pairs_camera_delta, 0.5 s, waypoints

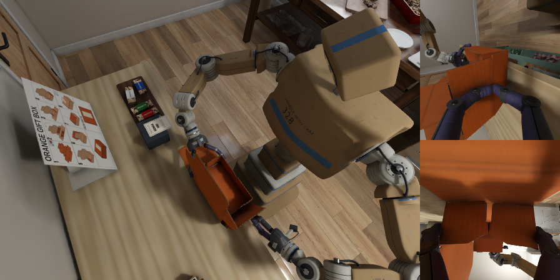R -7 116 929, 42 89 16, 84 -45 30, 126, tips 0 -85 139, 0 80 142. L 163 297 799, -59 -40 70, 20 77 61, 0, tips 0 11 143, 0 -2 140. Base. Camera 1781, 6 -47 -88

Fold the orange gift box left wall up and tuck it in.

R: position x=+0 y=+1 z=+3 rotation rx=+0.1 ry=+0.0 rz=+0.0 thumb thumb_x=+0 thumb_y=+11 thumb_z=+5 index index_x=+0 index_y=-15 index_z=+6 | L: position x=-29 y=-37 z=+18 rotation rx=-13.7 ry=+2.6 rz=+2.6 grip=+32 thumb thumb_x=+0 thumb_y=+7 thumb_z=+3 index index_x=+0 index_y=-28 index_z=+9 | base forward=+0 left=+0 turn_left=+0.0
